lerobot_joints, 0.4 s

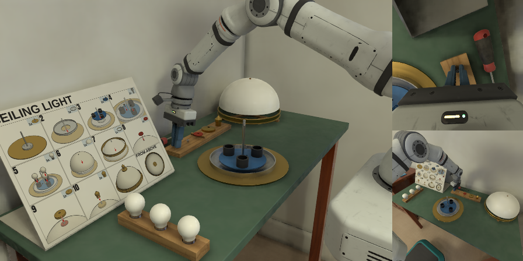R joints 5 61 70 14 49 86, 737 -21 33, 3 17 -98, 98 -18 0, 8. Torso joints 516. Base. Camera -10 744 497, 61 -70 -37, -76 -65 -1
{"j1.pos": 5.1, "j2.pos": 61.1, "j3.pos": 69.9, "j4.pos": 13.6, "j5.pos": 48.8, "j6.pos": 86.1, "grip.pos": 7, "t1.pos": 516.0, "forward.pos": 0.0, "left.pos": 0.0, "turn_left.pos": 0.0}

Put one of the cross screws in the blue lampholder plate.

{"j1.pos": 5.7, "j2.pos": 56.5, "j3.pos": 74.2, "j4.pos": 13.2, "j5.pos": 48.7, "j6.pos": 86.4, "grip.pos": 6, "t1.pos": 516.1, "forward.pos": 0.0, "left.pos": 0.0, "turn_left.pos": 0.0}
